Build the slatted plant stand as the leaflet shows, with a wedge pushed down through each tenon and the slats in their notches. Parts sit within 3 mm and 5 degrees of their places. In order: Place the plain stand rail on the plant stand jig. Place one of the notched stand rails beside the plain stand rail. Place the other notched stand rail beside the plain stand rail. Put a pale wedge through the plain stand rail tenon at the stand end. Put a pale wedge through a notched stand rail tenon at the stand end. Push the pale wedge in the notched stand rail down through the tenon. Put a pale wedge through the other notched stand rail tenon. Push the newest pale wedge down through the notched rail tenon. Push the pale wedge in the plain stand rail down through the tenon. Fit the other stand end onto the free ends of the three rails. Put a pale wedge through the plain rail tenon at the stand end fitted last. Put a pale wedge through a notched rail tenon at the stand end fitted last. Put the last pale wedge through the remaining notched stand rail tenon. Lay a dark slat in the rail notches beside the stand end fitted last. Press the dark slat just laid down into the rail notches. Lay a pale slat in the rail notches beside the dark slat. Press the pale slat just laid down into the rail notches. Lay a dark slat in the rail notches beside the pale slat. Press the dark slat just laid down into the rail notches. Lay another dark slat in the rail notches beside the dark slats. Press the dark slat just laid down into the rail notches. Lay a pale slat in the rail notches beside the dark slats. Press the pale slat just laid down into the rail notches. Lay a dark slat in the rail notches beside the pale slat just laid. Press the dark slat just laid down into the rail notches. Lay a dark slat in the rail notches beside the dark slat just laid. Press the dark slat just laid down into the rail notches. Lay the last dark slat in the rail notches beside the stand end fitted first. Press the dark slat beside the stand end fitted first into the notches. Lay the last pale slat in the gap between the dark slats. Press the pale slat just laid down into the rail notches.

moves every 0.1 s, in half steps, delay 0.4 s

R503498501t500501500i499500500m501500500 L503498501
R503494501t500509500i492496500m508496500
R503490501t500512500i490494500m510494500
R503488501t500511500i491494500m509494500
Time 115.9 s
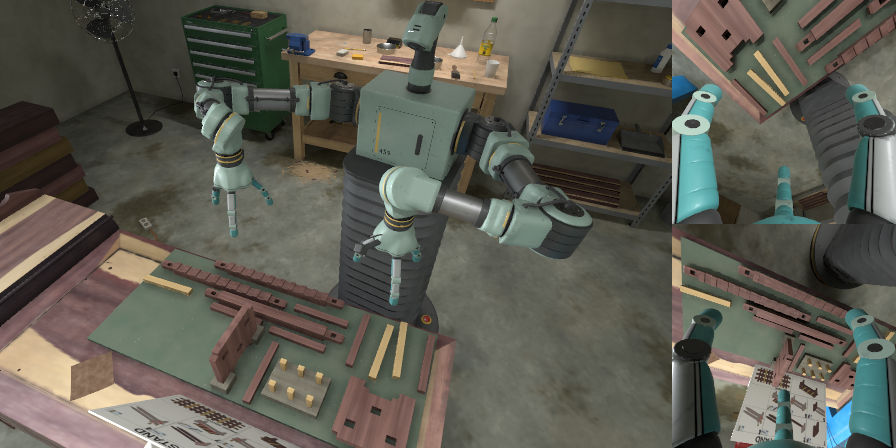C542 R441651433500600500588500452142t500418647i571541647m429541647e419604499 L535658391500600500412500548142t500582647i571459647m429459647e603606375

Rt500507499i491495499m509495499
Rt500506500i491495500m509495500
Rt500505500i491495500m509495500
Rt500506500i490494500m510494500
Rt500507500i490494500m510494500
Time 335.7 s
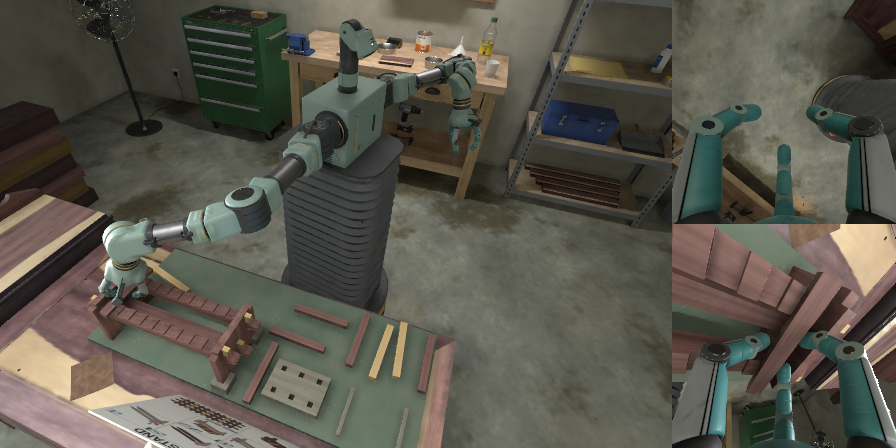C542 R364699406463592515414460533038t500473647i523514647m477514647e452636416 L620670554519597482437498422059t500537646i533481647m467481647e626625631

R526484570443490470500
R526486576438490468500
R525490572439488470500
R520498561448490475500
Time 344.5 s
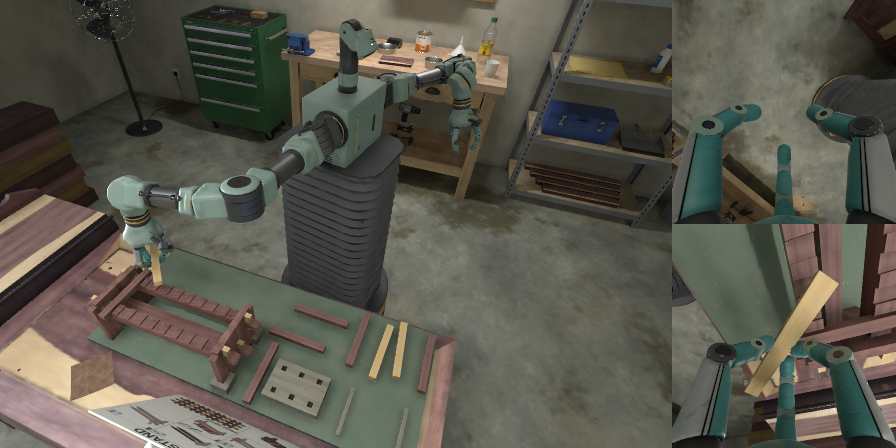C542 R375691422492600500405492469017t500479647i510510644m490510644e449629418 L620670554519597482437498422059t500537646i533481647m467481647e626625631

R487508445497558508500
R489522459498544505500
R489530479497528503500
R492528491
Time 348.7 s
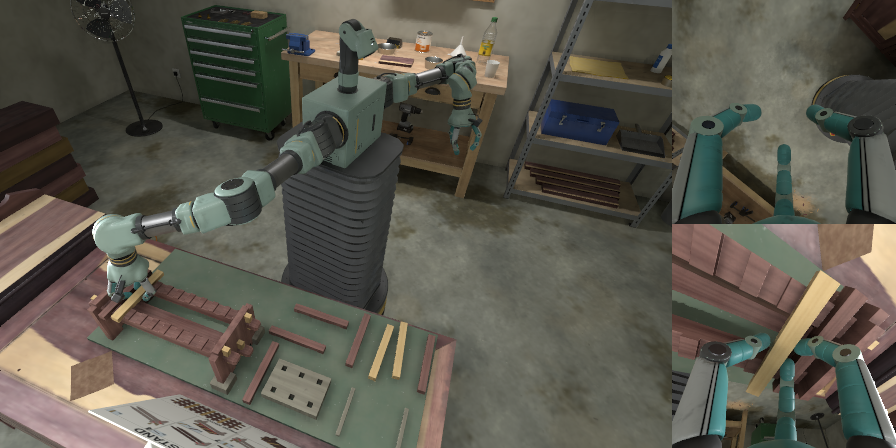C542 R371700403486599507408484536027t500473647i515513643m486513643e446632419 L620670554519597482437498422059t500537646i533481647m467481647e626625631

R532476560456494495500i506501502m494501502
R539482575447494492500m496500501
R541486580440494493500
R537490576445494493500i502501501
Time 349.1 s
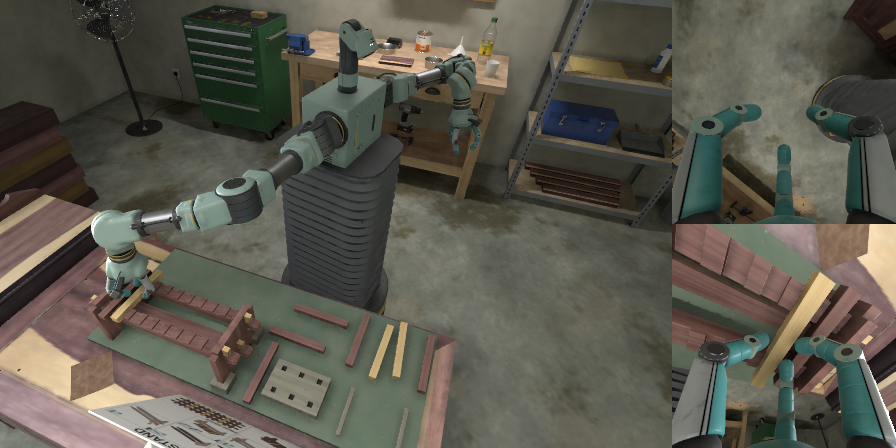C542 R373696404487599503408486536035t500471647i519513644m481514645e449629418 L620670554519597482437498422059t500537646i533481647m467481647e626625631

R526504556457494497500
R516518537472496497500
R506526515486498497500
R500524500
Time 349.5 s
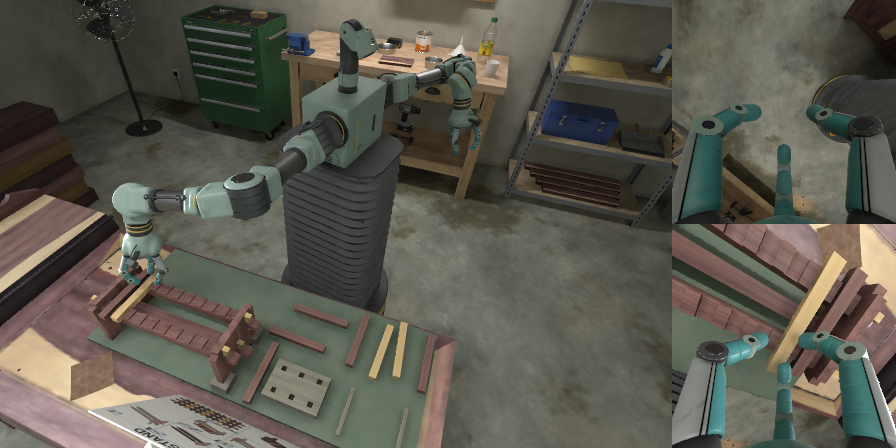C542 R379693414491596474406500535041t500471647i524514646m476514646e452624417 L621670554519597482437498422059t500537646i533481647m467481647e626625631

R496516491
R494506487
R494500485
R494496487
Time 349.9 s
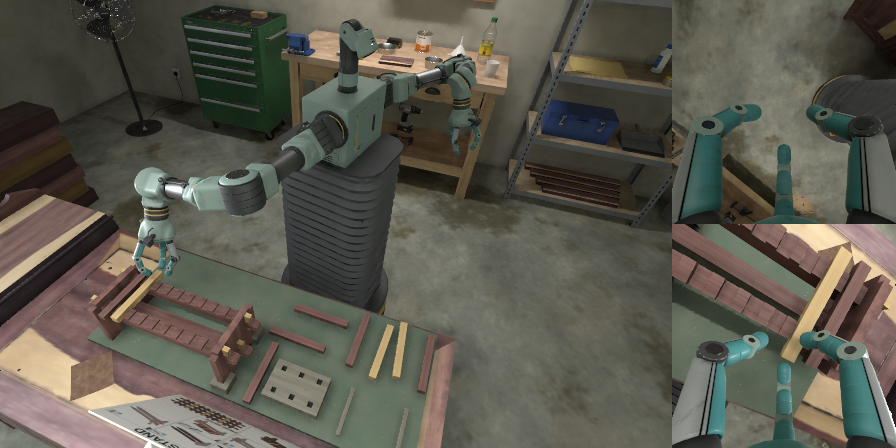C542 R382695419493591458406507532042t500471647i525515647m476514646e449625419 L620670554519597482437498422059t500537646i533481647m467481647e626625631

R494496492
Rm500501500
R497498497
hold
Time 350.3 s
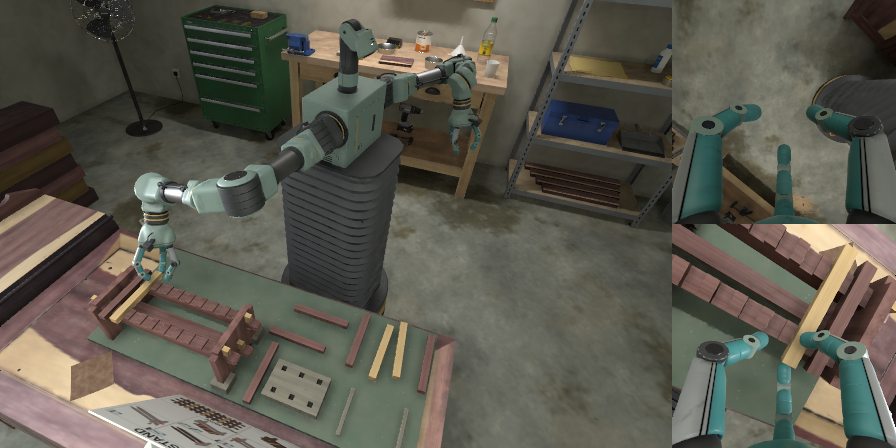C542 R381697417493591458406508532042t500471647i525515647m475514646e449626419 L620670554519597482437498422059t500537646i533481647m467481647e626625631

Rm503501500
Rm504501500
Rm505501500
hold
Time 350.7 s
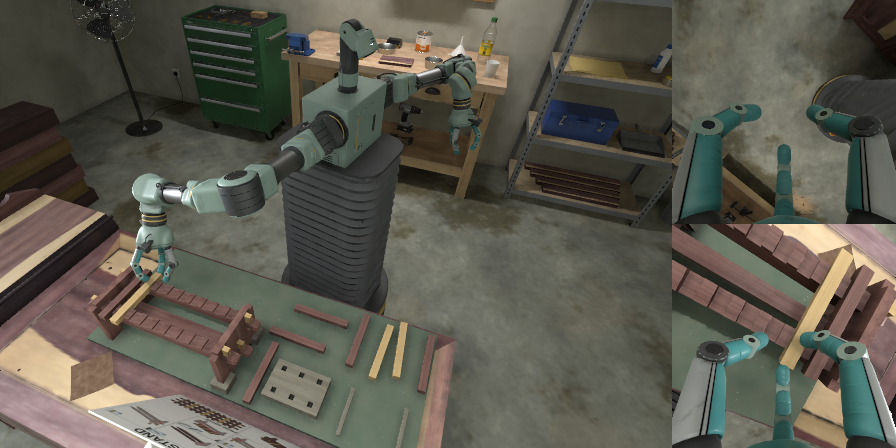C542 R381697416493591458406508533044t500471647i525515647m472514647e449626419 L620670554519597482437498422059t500537646i533481647m467481647e626625631

Rm506501499
hold
Rm507501499
R500496504
R504490515
R512480519498496501500
R521468513501492502500m505500499
R540462498503482503500m499499500
R568458482509470505500m496499500
R601460467512454508500
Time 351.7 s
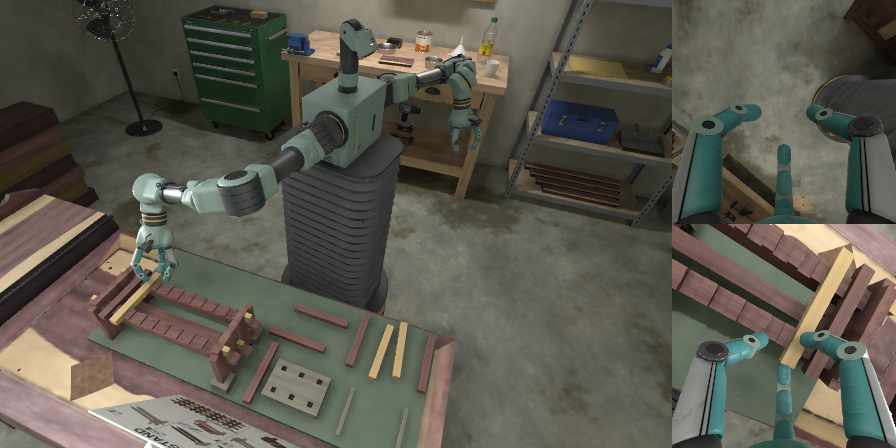C542 R381696417493591458406508533042t500471647i525515647m476516647e449625419 L620670554519597482437498422059t500537646i533481647m467481647e626625631

R630460457516442511500e622460469
R645462453518434512500e640472470
R653468450518432512500
R654478449520430511500
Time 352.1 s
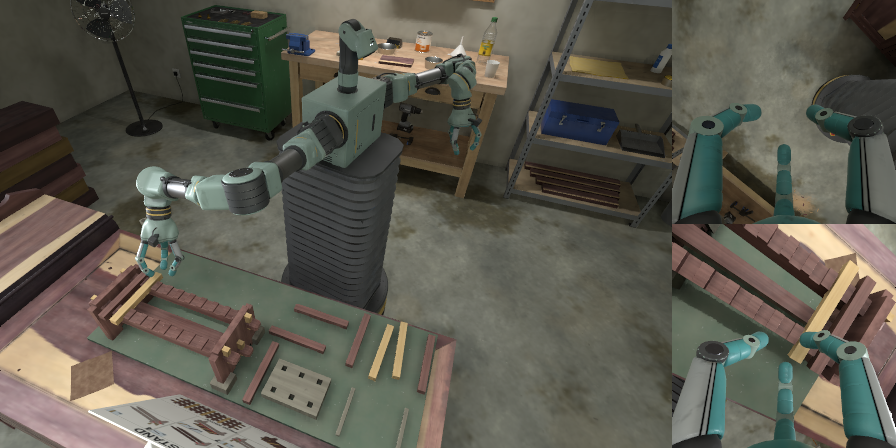C542 R389691416496591460403505522041t500471647i525515647m476515646e457620416 L620670554519597482437498422059t500537646i533481647m467481647e626625631

R656486448520430511500
R656492448520430511500
R656494448518430512500
R655498451518430512500
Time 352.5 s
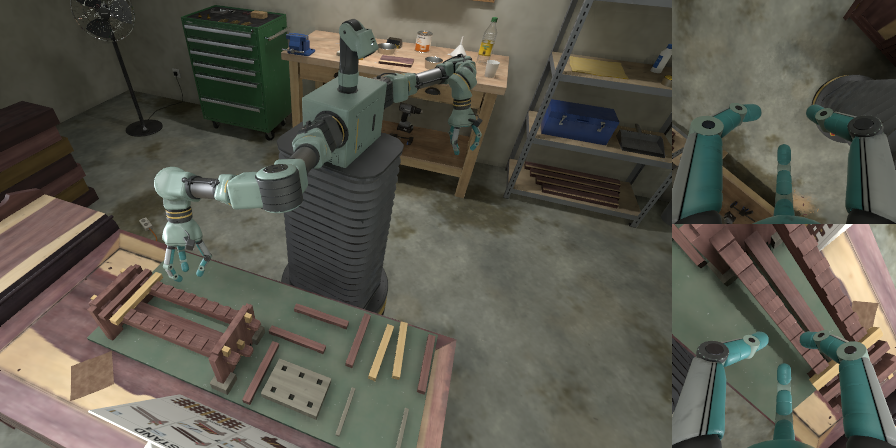C542 R413685408502595469401497486042t500471647i525515647m475515646e481616412 L621670554519597483437498422059t500537646i533481647m467481647e626625631

R651502452517432510500
R643514454517436510500e631538535
R630532457517442508500
R612558463515450509500
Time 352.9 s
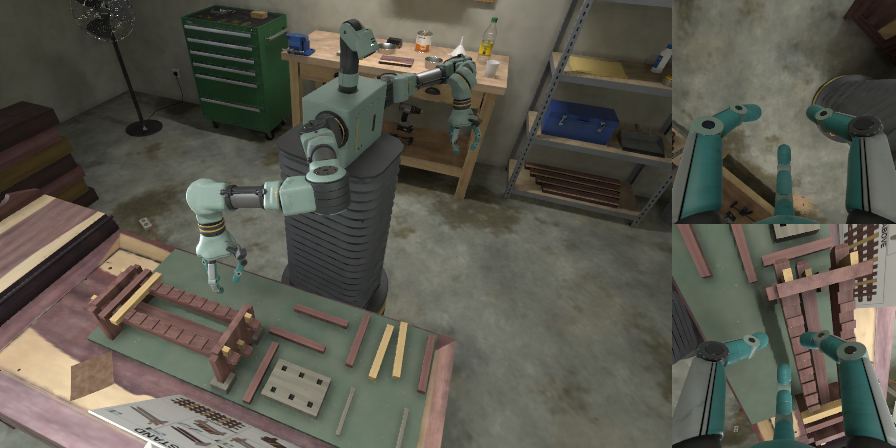C542 R439684399505598481415494448042t500471647i525515647m475515646e508617413 L620670554519597482437498422059t500537646i533481647m467481647e626625631

R593588469511458506500
R578612475509464505500
R563630479506472504500
R552628484506476504500
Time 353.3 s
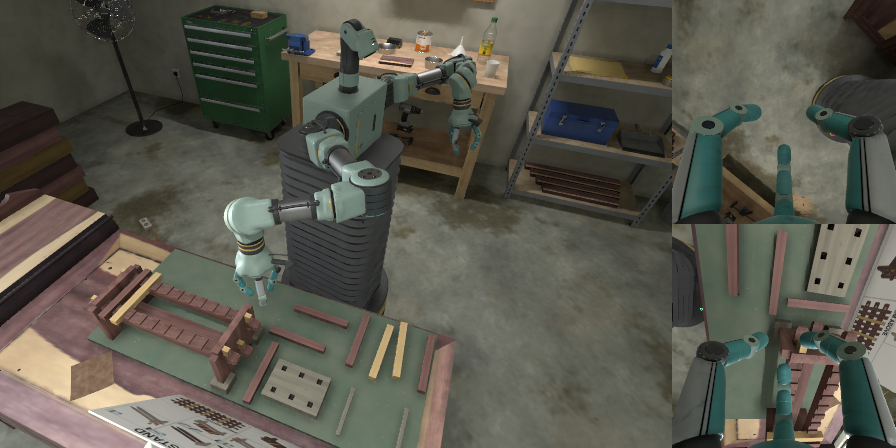C542 R463687392504600493440496420042t500471647i525515647m475515646e528624419 L621670554519597482437498422059t500537646i533481647m467481647e626625631

R536610489503484503500
R524582494503488501500
R510554498
R503532501
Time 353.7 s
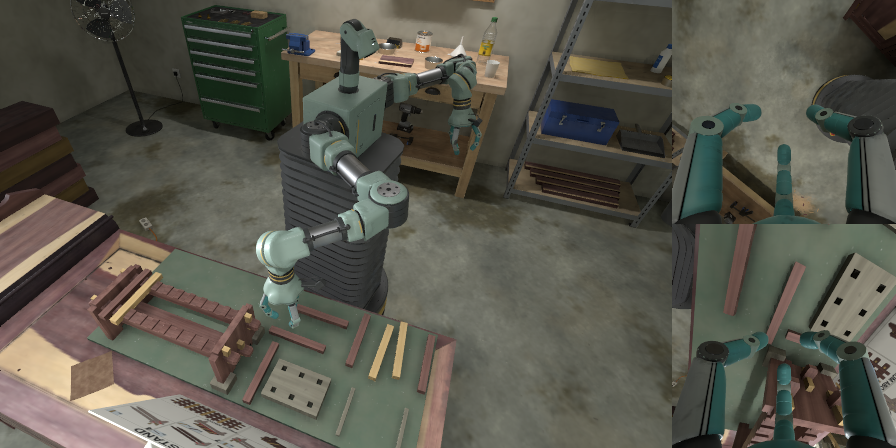C542 R476706388501600499457499410042t500471647i525515647m475515646e536639422 L621670554519597482437498422059t500537646i533481647m467481647e626625631

hold
hold
hold
hold
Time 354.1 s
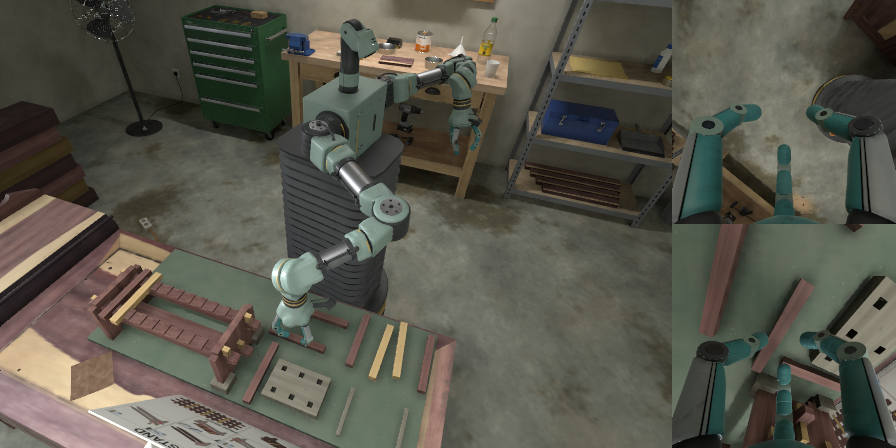C542 R480720386500600501463501407042t500471647i525515647m475515646e536647424 L621670554519597482437498422059t500537646i533481647m467481647e626625631

hold
R498498501
R500498500
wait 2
R499512503
R499526503498500501500
R499538503
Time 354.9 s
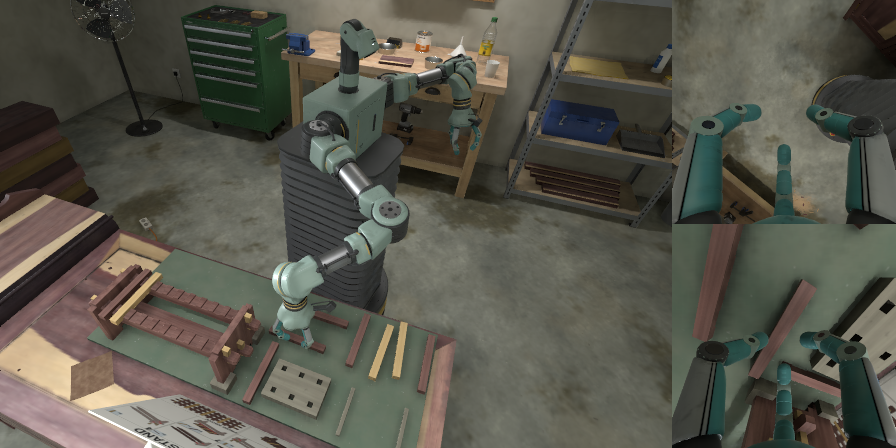C542 R480722386500600501463501407042t500471647i525515647m475515646e536648424 L621670554519597482437498422059t500537646i533481647m467481647e626625631

R501538502
R500532500
R501524502
R498514501
hold
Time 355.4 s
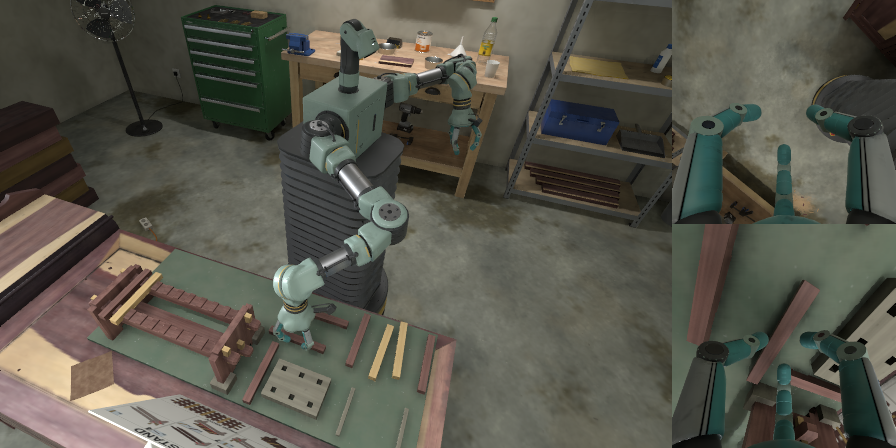C542 R480726386500600500463500407042t500471647i525515647m475515646e536651424 L621670554519597482437498422059t500537646i533481647m467481647e626625631

hold
Rt500505500i496498500m503498500
Rt500513500i489494500m510494500
Rt500513500i489494500m510494500
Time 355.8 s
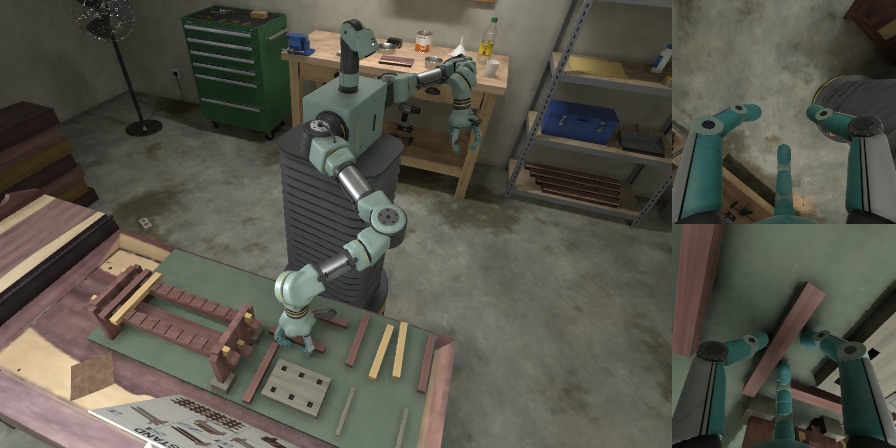C542 R480730386500600500463500407042t500471647i525515647m475515646e536654425 L621670554519597482437498422059t500537646i533481647m467481647e626625631

R499496503t500506500i495497500m506496500
Rt500504498i498497498m501498499
Rt500508496i495494496m505495497
Rt500512494i490491494m509493494
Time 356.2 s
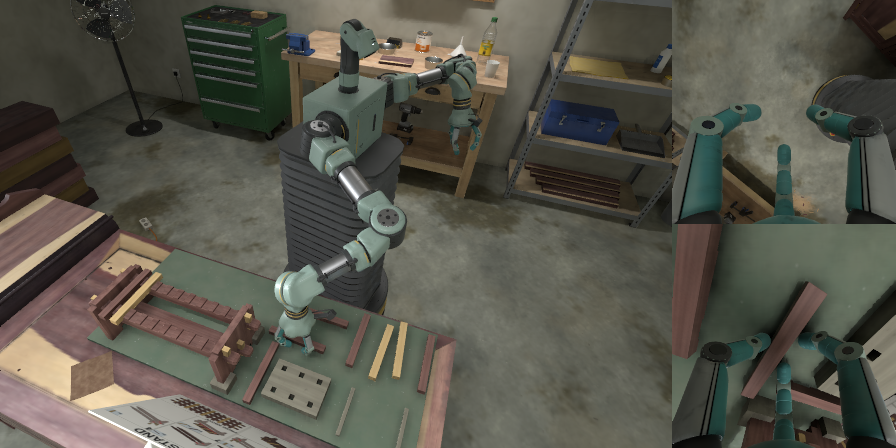C542 R480731386500600500463500407029t500478647i519512647m480512647e536654425 L621670554519597482437498422059t500537646i533481647m467481647e626625631

Rt500513494i489491494m511491494
Ri492491495m508491495
Rt500512495i494492496m506493497
Rm504493497
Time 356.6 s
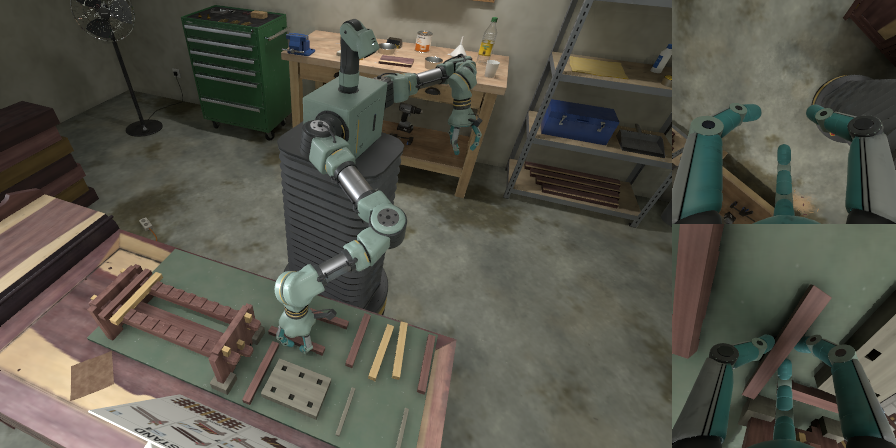C542 R480730386500600500463500407024t500480647i516511646m483511646e536654425 L621670554519597482437498422059t500537646i533481647m467481647e626625631

hold
Ri497492497m503493497
hold
hold
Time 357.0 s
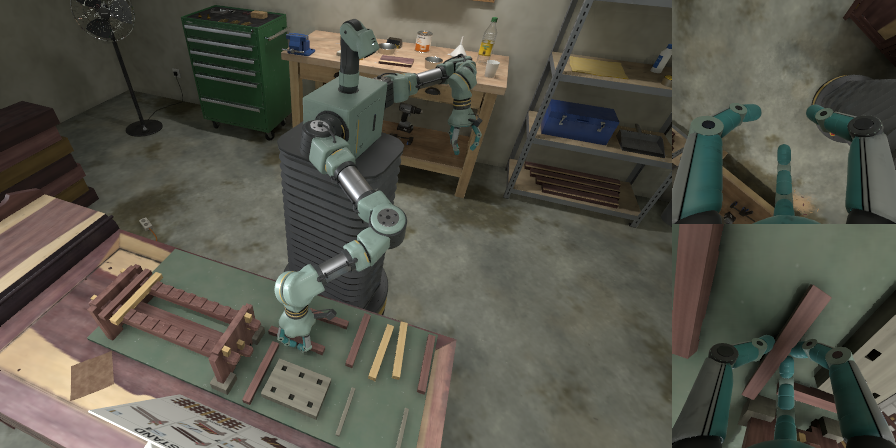C542 R480730386500600500463500407017t500480647i509510644m490510644e536654425 L621670554519597482437498422059t500537646i533481647m467481647e626625631

R499478503
R499456503500502500500i498491498m502492498
R498422501498516501500
R499398503497534503500
R501382502497554503500
R499376503498564505500
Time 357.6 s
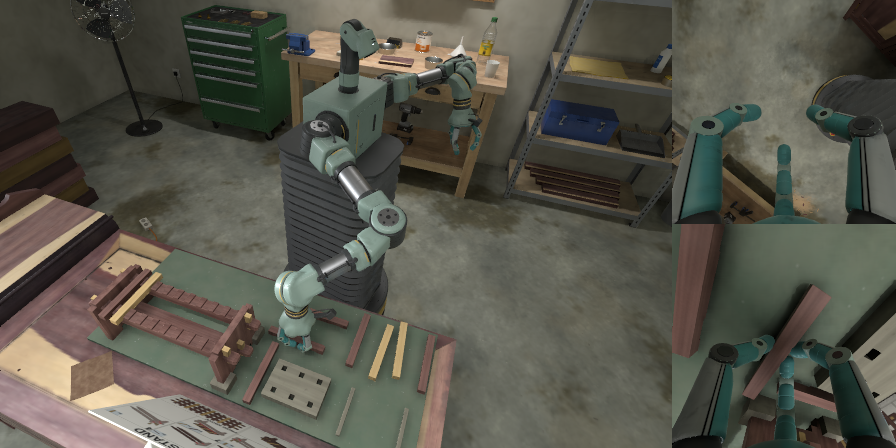C542 R480728386500600500463500407017t500479647i510510644m490510644e536652424 L620670554519597482437498422059t500537646i533481647m467481647e626625631

R493376503498570505500
R485380504497570508500t500513494i499490497m502491497e508424508
R466392506497568508500e491432499
R445406508499562507500i495493496m505494496e476446491
